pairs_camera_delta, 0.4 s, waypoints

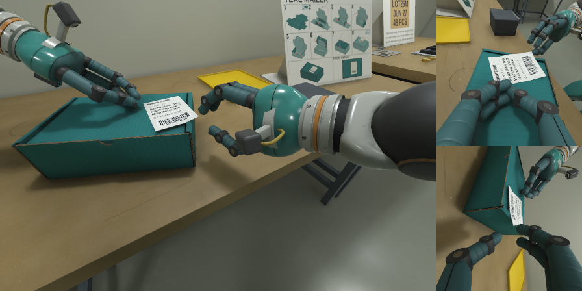R -8 -44 283, -72 -14 68, -17 -91 -38, 22, tips 0 -20 145, 12 19 147, -12 19 147. L -168 -86 312, 80 44 42, 14 54 -83, 0, tips 0 4 145, 12 -5 146, -12 -4 144. Base. Head 0 40. Camera 235, 0 -77 -64

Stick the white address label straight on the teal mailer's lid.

R: position x=-22 y=-14 z=+11 rotation rx=+0.1 ry=+0.1 rz=-0.1 grip=+1 thumb thumb_x=+0 thumb_y=+0 thumb_z=+0 index index_x=+0 index_y=+0 index_z=+0 middle middle_x=+0 middle_y=+0 middle_z=+0 | L: position x=-1 y=+16 z=+3 rotation rx=-1.3 ry=-0.2 rz=+0.9 thumb thumb_x=+0 thumb_y=-2 thumb_z=-1 index index_x=+0 index_y=+2 index_z=+0 middle middle_x=+0 middle_y=+1 middle_z=+2 | base forward=+0 left=+0 turn_left=+0.0 | head pan=-0.1 tilt=+0.0
